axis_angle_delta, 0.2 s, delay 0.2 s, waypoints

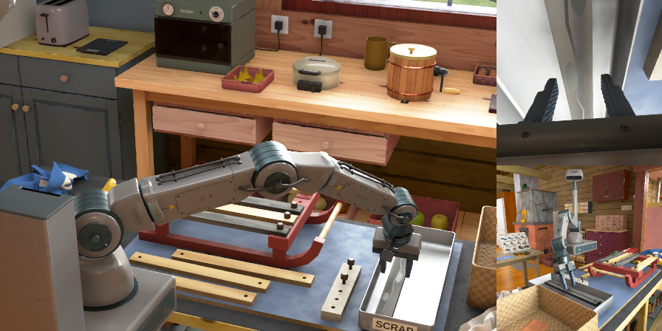R 544 -553 57, 31 1 -95, -2 100 0, 50. Base. Camera -1158 -787 1117, 85 32 -42, 35 -94 1

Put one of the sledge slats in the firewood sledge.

position: -1.6 3.8 8.5; rotation: -0.11 0.15 0.98 7.4
base: 0.0 0.0 0.0
